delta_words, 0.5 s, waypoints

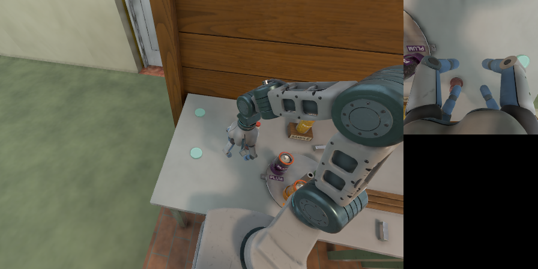R 150 641 377, 1 100 0, -55 0 84, 73, tips 0 -47 157, 46 0 158, 0 46 157, -46 0 157. Base. Camera 757, 0 82 57, 100 0 0

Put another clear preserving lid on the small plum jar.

R left 167 down 63 away 37 tipleft 1 close 1t500500500i500500500r500500500 B500500500
